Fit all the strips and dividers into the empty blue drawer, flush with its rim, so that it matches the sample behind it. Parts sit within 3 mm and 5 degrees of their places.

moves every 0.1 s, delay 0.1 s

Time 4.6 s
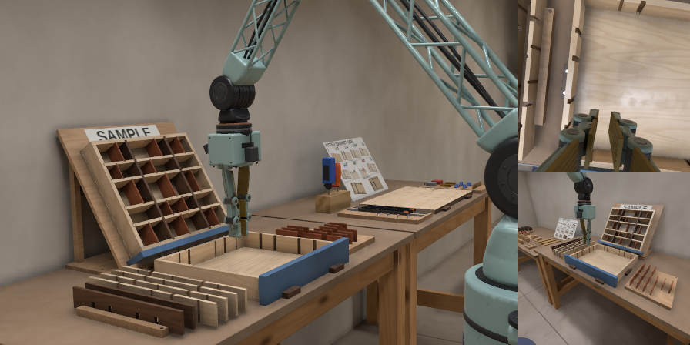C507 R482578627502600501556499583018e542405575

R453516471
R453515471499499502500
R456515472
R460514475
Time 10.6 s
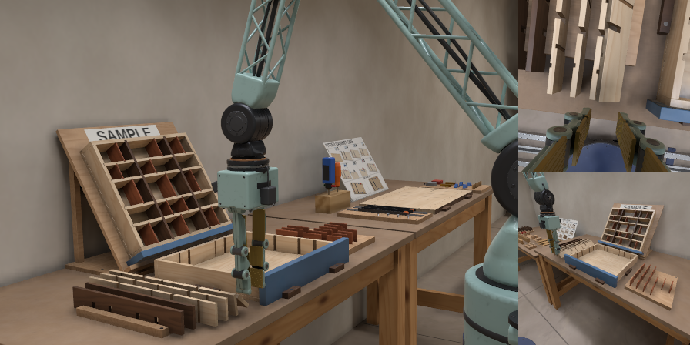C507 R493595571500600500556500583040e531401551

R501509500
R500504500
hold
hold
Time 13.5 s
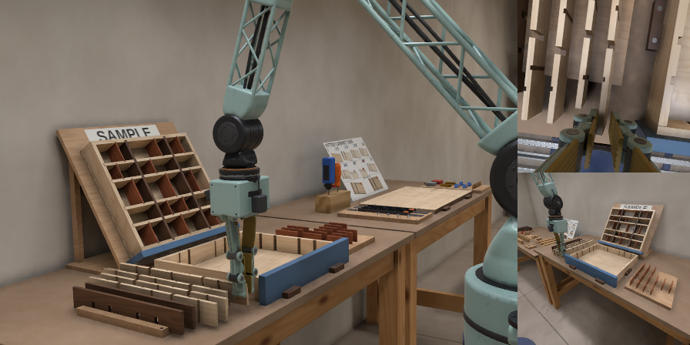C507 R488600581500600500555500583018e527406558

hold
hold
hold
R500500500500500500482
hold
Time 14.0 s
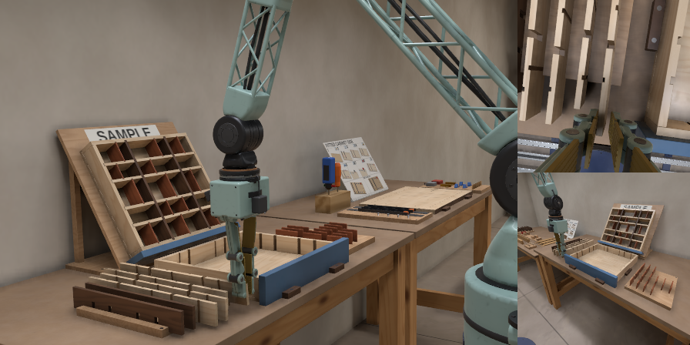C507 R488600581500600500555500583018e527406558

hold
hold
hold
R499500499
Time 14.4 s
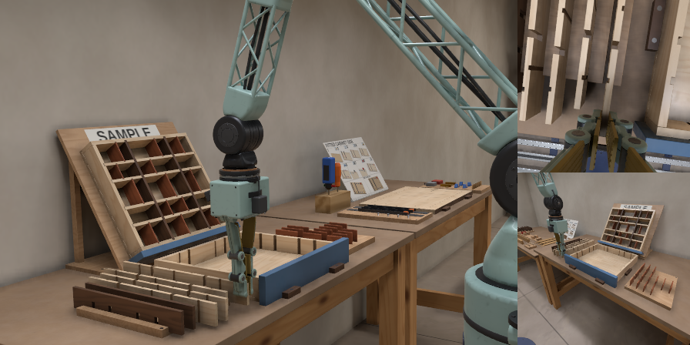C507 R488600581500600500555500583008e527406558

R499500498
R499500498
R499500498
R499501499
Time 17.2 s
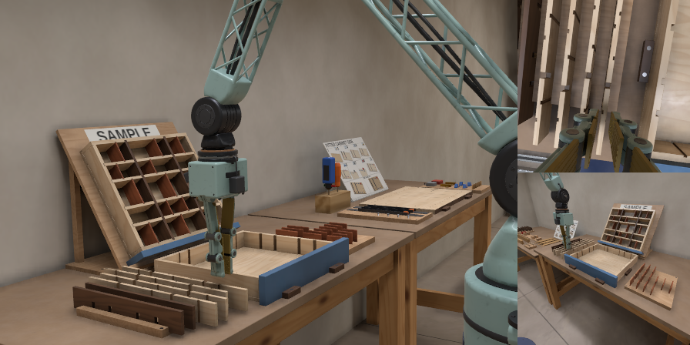C507 R474590589501600499555500583018e529405557

R462501526
R464503525
R467504524
R473506520
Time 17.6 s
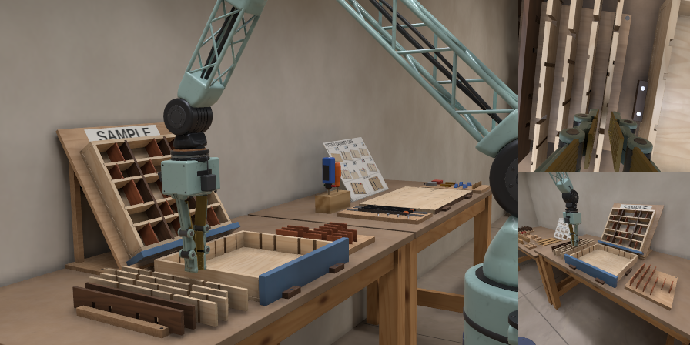C507 R458591600501600499555500583018e521413562

R479506515
R488505508
R494503504
hold
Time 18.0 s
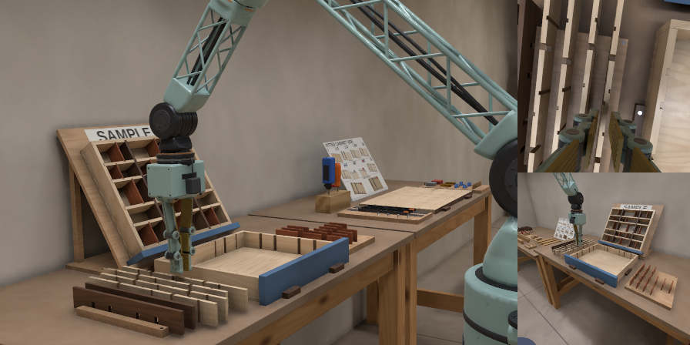C507 R451593605501600499555500583018e516419566

hold
hold
R500506500
R500513501
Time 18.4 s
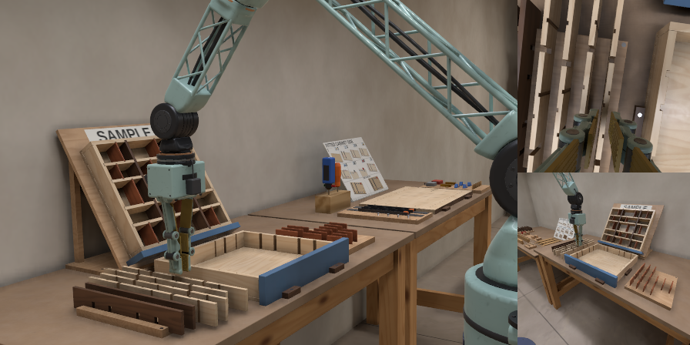C507 R450593605500600500555500583018e516419566

R500518501
R500518500
R500514500
R500508500
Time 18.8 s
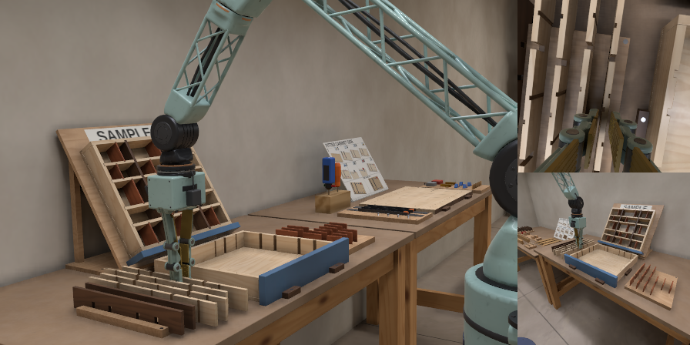C507 R450600605500600500555500583018e513423568

hold
hold
R500500500
R500500500500500500482
hold
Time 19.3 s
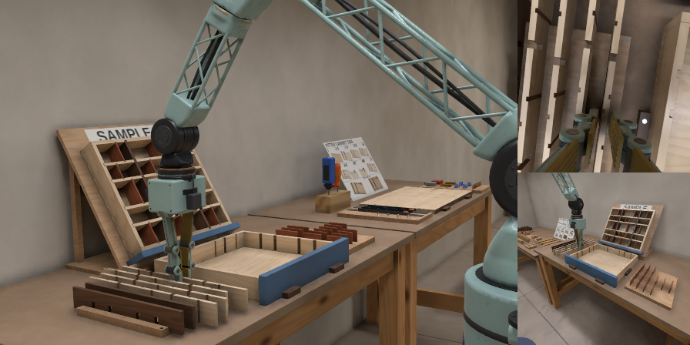C507 R450601605500600500555500583018e512424568

hold
hold
hold
hold
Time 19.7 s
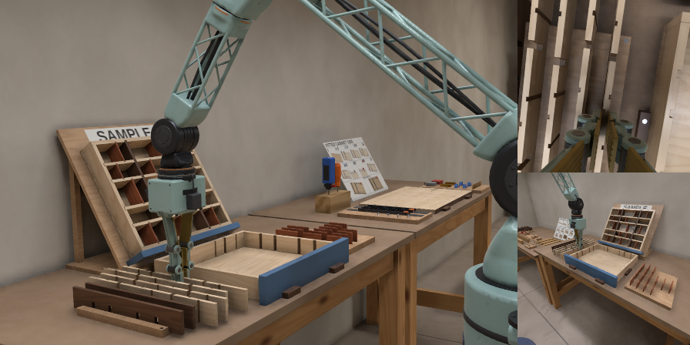C507 R450602605500600500555500583008e512424568

R500497500
R500491500
R501479500
R501468500
R501462499
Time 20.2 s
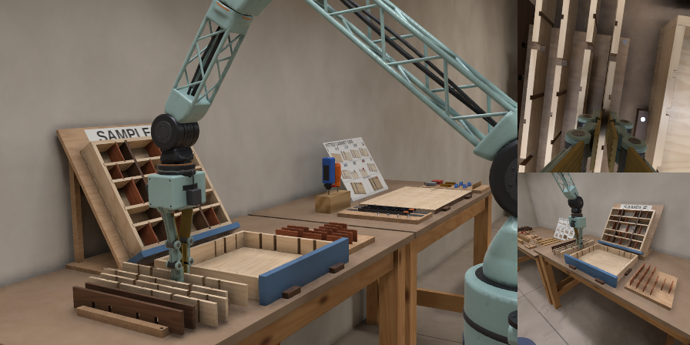C507 R450597605500600500555500583008e514421567

R503464499500501499500
R511475500499504499500
R520487500499508499500
R530496502499512500500
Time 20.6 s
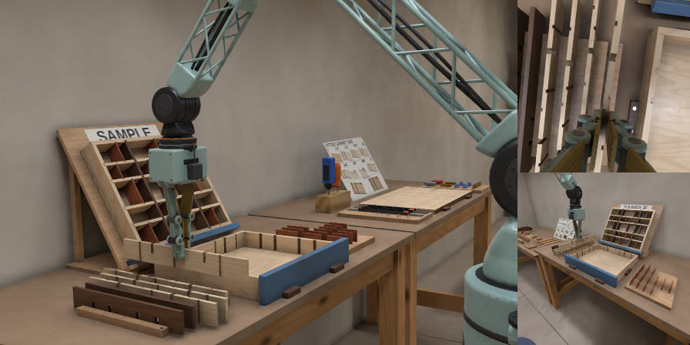C507 R452583605500600500558500582008e522413563

R537499504500516500500
R538499509500518499500
R536499511499518498500
R532500514499518498500
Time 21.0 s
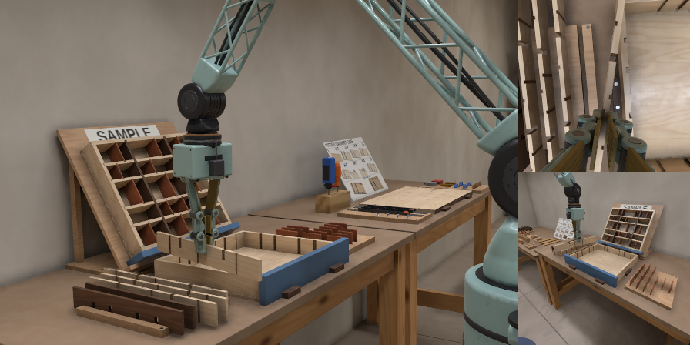C507 R467582607498600500575501567008e531407565

R529500516500519498500
R525499518500519499500
R523500520500519499500
R521500522501519499500
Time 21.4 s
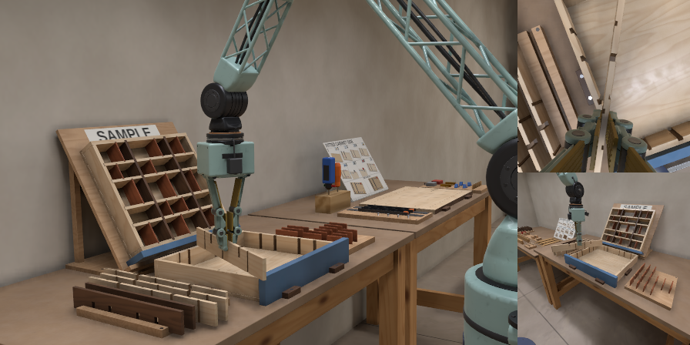C507 R479582614499600499590501543008e537405569

R518500523501519499500
R516499524501518499500
R515499526500518499500
R514500527500519499500
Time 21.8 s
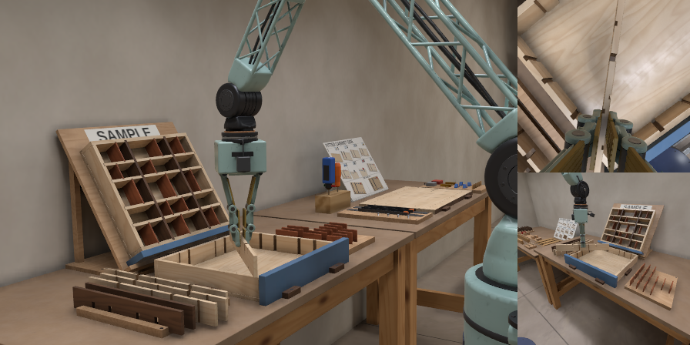C507 R488582624499600499599501515008e542405575

R513501528501519499500
R511500528501518499500
R511499528501518500500
R510499529501519500500
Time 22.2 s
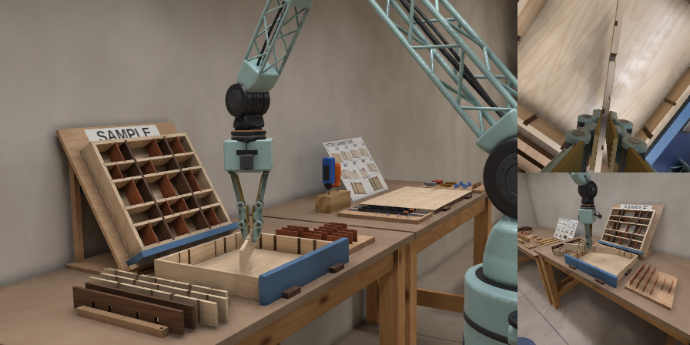C507 R493582636500600499599500487008e545407582

R511500528501519500500
R510501527502518499500
R511501524502516499500
R509502520501513500500
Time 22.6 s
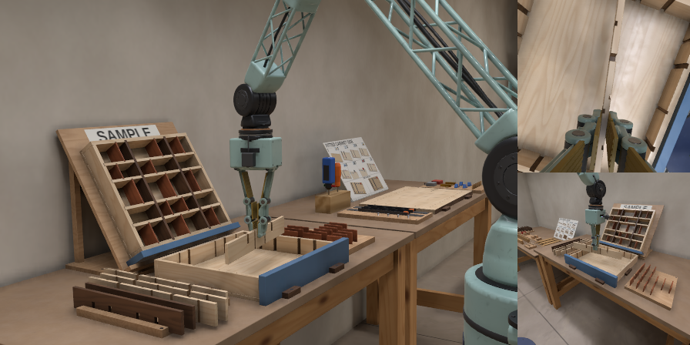C507 R497582648500600499591499459008e548410589

R507505515501510500500
R504510509501506500500
R502512504501503500500
R501509502
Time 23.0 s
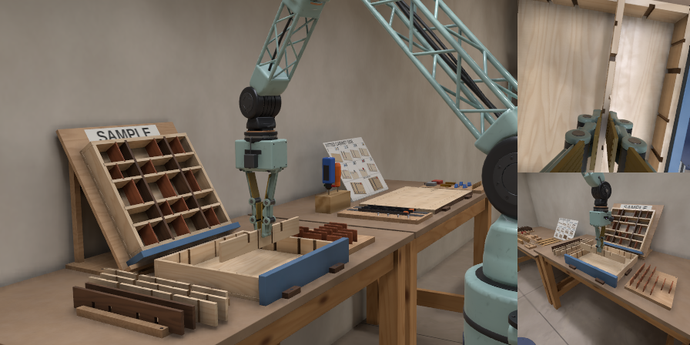C507 R500585655500600499584499445008e549413593

R501504501
hold
R500500499
hold
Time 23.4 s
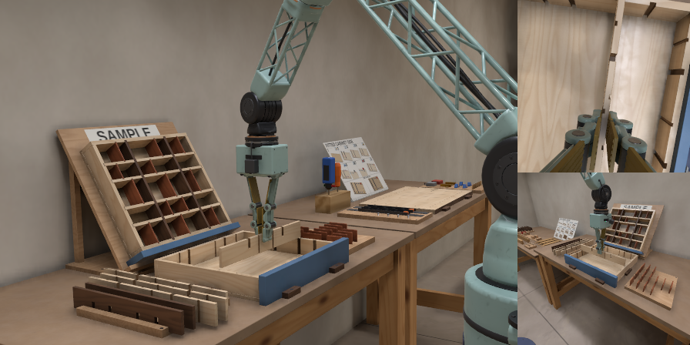C507 R501587656500600500583500445008e548414595

hold
R500500500
R500501500500501500500
R501504500
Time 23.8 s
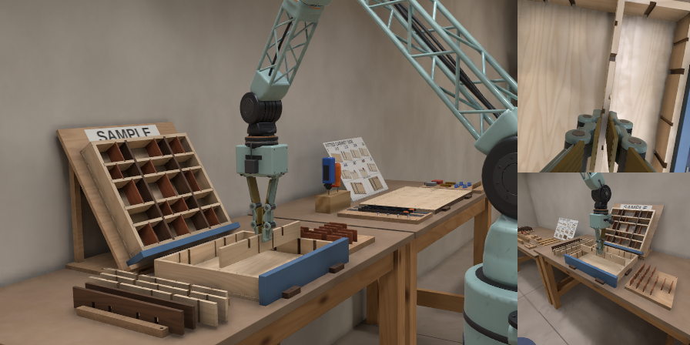C507 R500587656500600500583500445008e548414595

R501505500
R500505500
R499504500
R499503500
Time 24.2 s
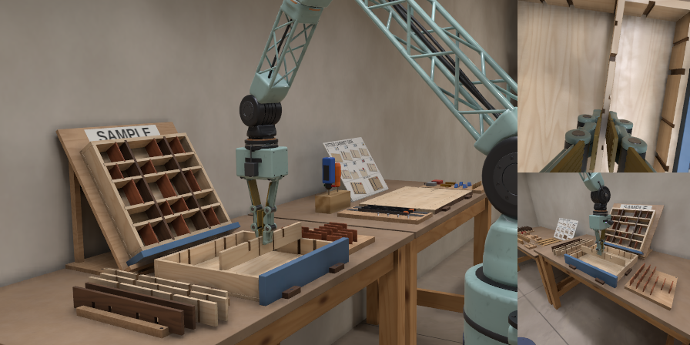C507 R501589656501600501583500444008e547414595

hold
R500502500
hold
R500501500
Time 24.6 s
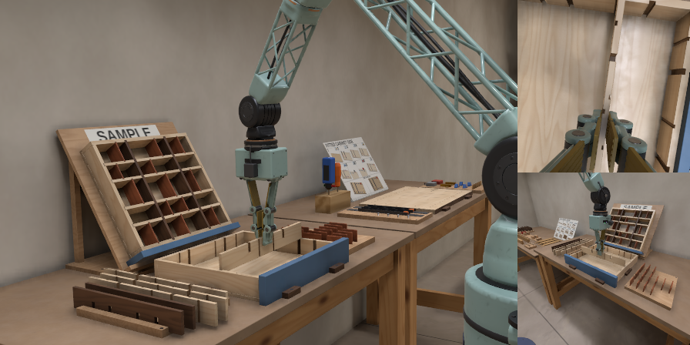C507 R501590656501600501583500444008e547415595

R500498500
R500495500
R500493500
R500494500
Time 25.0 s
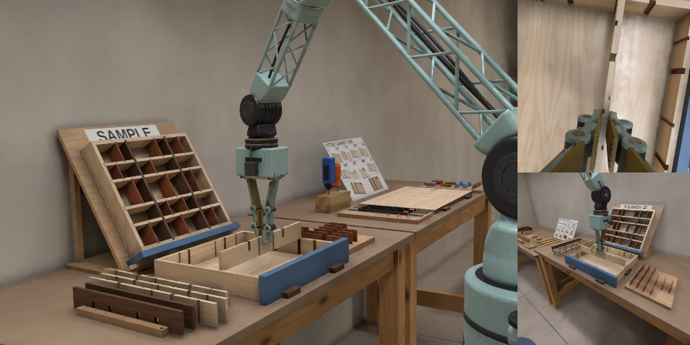C507 R501588656500600500583500444008e548414595

R500497500
hold
R500499500
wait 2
R500500500500499500500
hold
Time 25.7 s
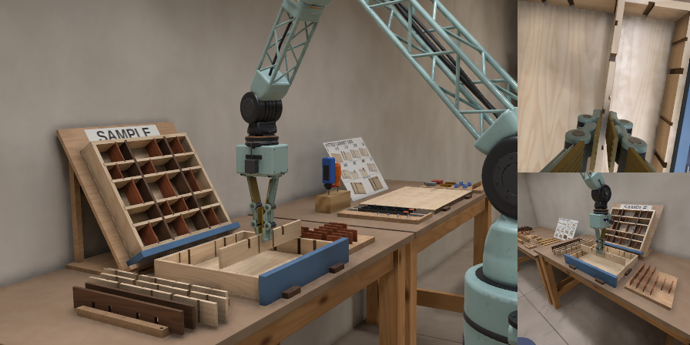C507 R501587656500600500583500444008e548414594

R500503500
R500506500
R500508500
R500507500
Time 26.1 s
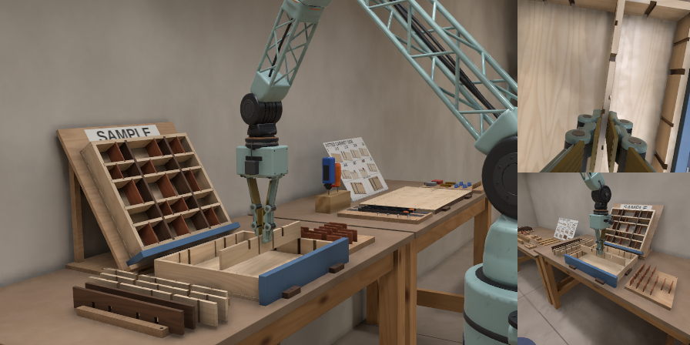C507 R501589656500600500583500445008e548414595

hold
hold
hold
hold
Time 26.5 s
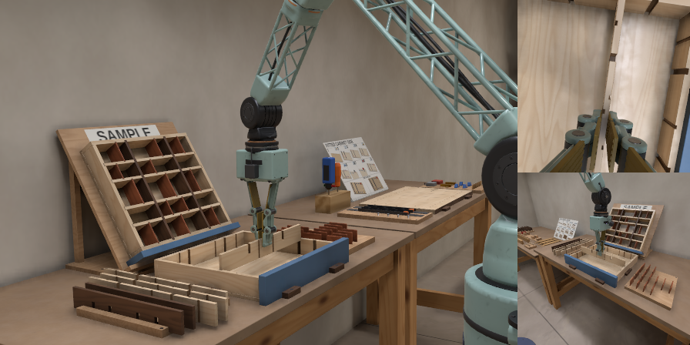C507 R501590656500600500583500445008e547415596

R500504500
R500509500
R500516500
R500519500
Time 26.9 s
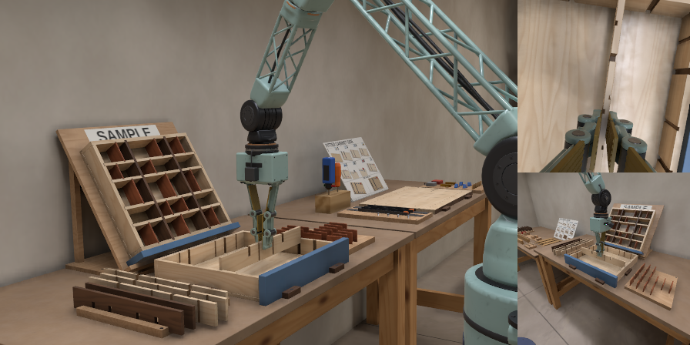C507 R500593656500600500583500445008e546417597

R500519500
R500515500
R501509500
R500504500
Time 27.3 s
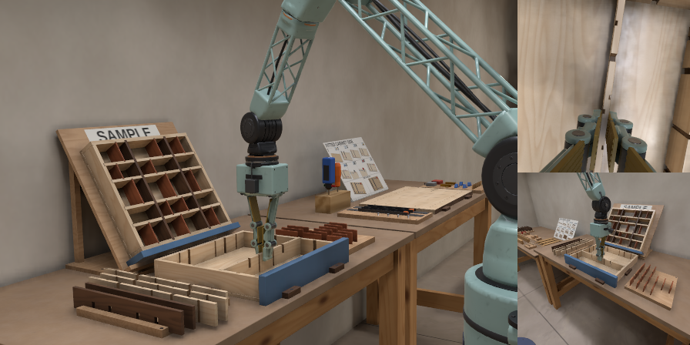C507 R500601656500600499583500445008e544421600

hold
hold
R501502500501500499510
hold
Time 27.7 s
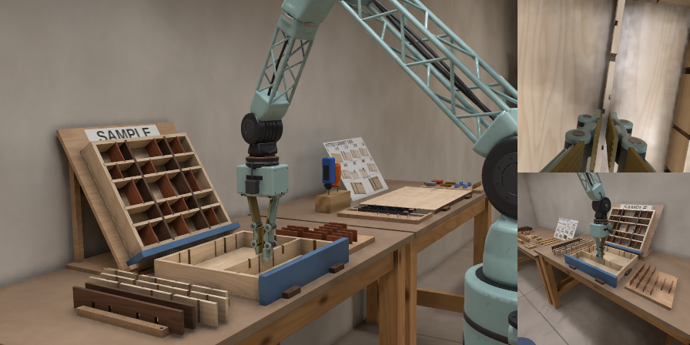C507 R500601656500600499583500445008e544421601

R500502500
hold
R500497500
R500493500500500500500
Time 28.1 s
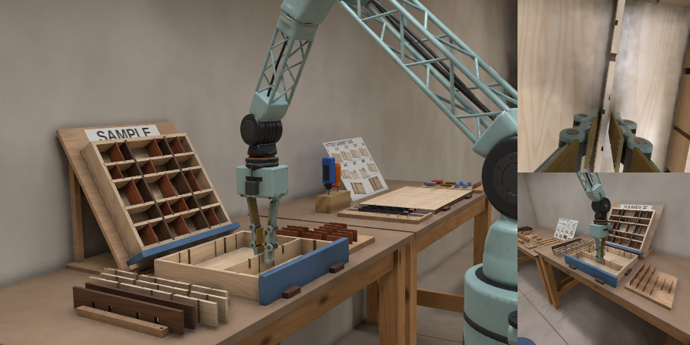C507 R501601656500600500583500445018e543422601

R500486500
R500476500
R498474498500499500500
R496481496500497500500
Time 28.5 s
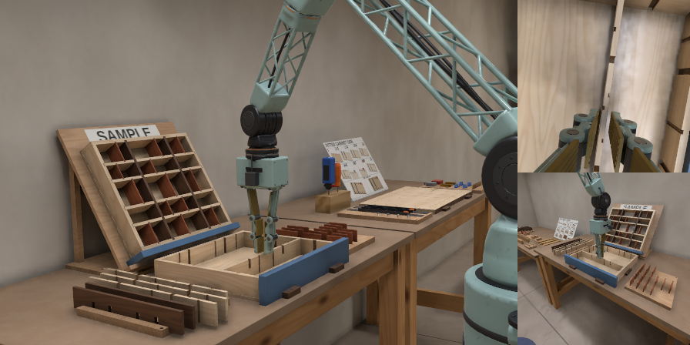C507 R501594656500600500583500445018e546418598

R490492493500493500500
R484498487499489500500
R479500482499485499500
R477500480500483499500
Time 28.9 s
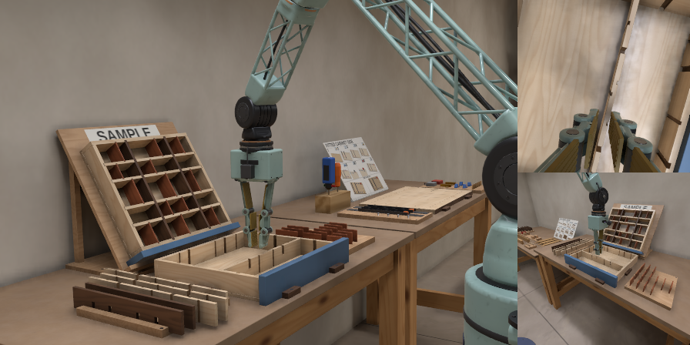C507 R495590651500600500590500456018e545415594

R476500479500483500500
R475500479500482501500
R475500479499482501500
R475500479499482500500
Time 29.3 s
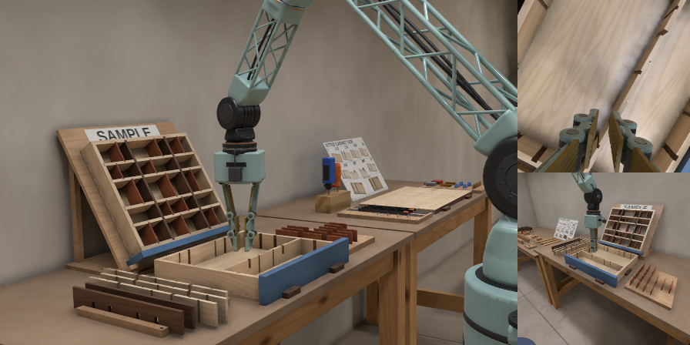C507 R485590642500600501598500481018e539415588

R475500479499482500500
R475501479499483501500
R476500479500483501500
R475500479500482501500
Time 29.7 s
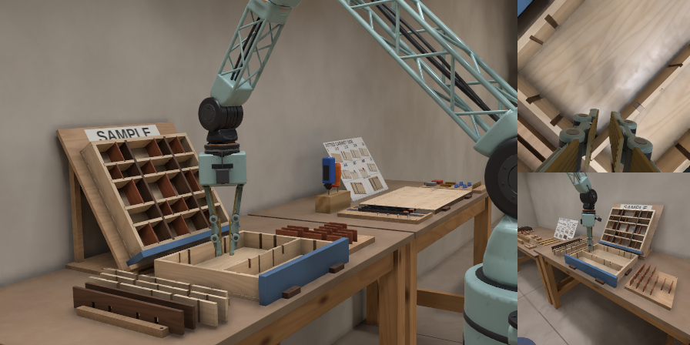C507 R475590633501600500600499508018e532416583

R475500479499482501500
R475500480499483501500
R475500479499483501500
R475499479500482500500
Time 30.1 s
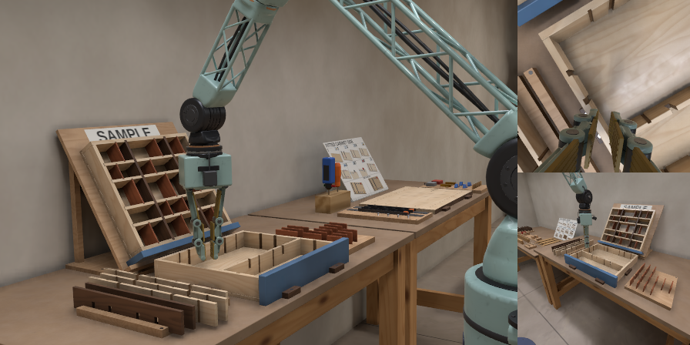C507 R464590624500600500594500534018e526417577

R475500479500482500500
R475500479499482501500
R475500479499483501500
R476500479499483501500
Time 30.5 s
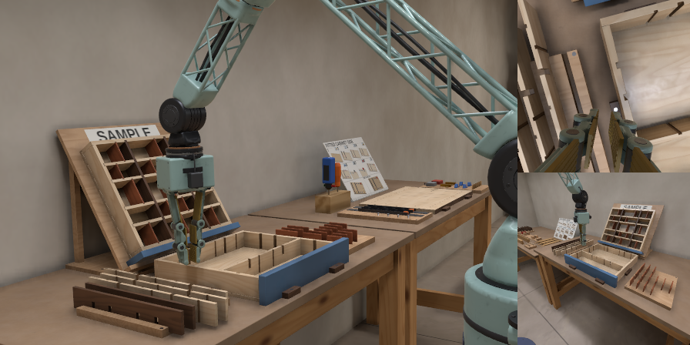C507 R453590614501600500581499558018e520418571

R476502479500483501500
R477503481500483501500
R479504483499485501500
R484506487499489501500
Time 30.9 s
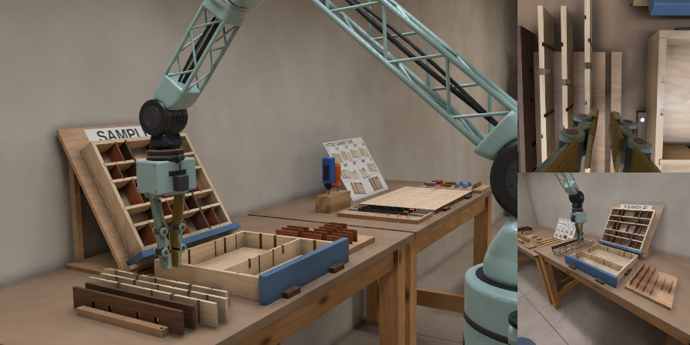C507 R443591605501600500564499577018e514420565

R489505491500493501500
R494504495500496501500
R498502498
hold
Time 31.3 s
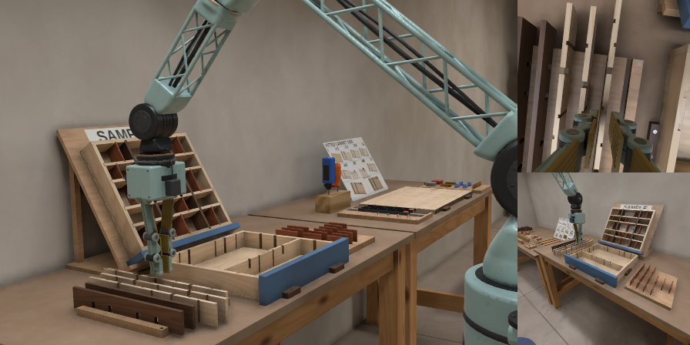C507 R439593602501600500556499583018e510423563

hold
R500506500
R499513500
R499519500
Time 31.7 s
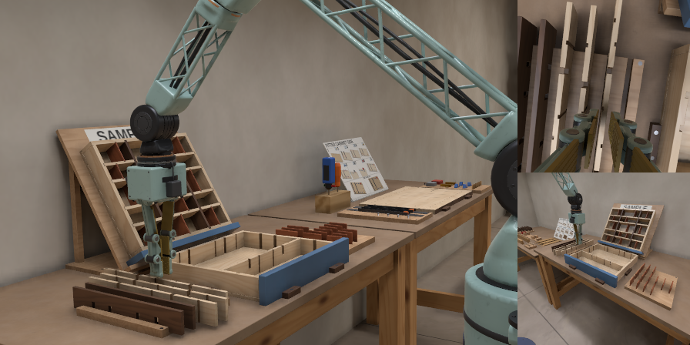C507 R439594602500600500556500583018e510423563

R500519500
R500513500
R500507500
R500502499500499500500
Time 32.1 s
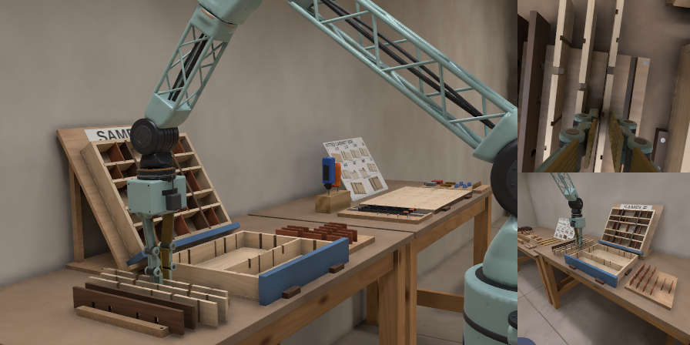C507 R439601602500600500556500583018e507427565

hold
R500500500
R500500500500500500482
R500500500
hold
